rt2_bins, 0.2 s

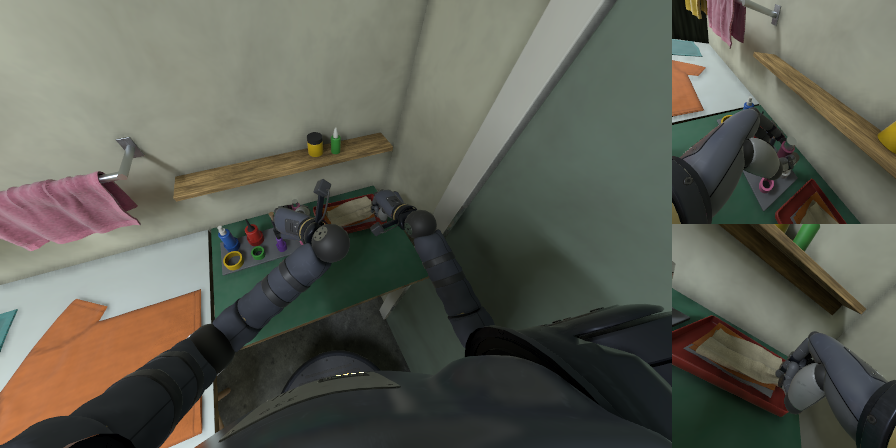R 559 -249 77, 40 10 -91, 91 7 41, 0, tips 21 44 80, 18 48 124, 6 44 74, -10 40 66, -23 39 59. L 532 -3 188, 79 -22 -57, -27 -96 0, 8, tips 15 -31 124, 15 -63 125, 7 -45 63, -10 -42 56, -22 -42 51. Base. Camera 122 -17 652, 58 -14 -81, -23 -97 0

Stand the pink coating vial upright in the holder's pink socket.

0 128 128 128 128 128 128 255 128 128 128 128 128 128 128 128 128 128 128 128 128 128 128 128 127 108 128 128 131 255 128 128 128 128 128 128 128 128 128 128 128 128 128 128 128 128 128 128
